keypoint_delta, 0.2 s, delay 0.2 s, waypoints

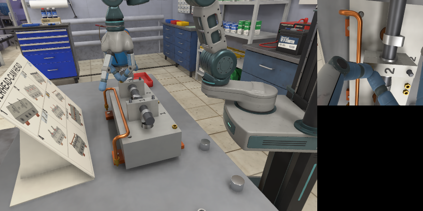R -140 236 670, 0 100 0, 92 0 -38, 0, tips 0 -8 153, 108 0 151, 0 7 154, -110 0 149. Base. Camera 413, -1 47 88, 100 3 0

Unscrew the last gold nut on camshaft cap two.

R499497500506500532494500468t500488504i516500487m500513503r485500489 B501500500
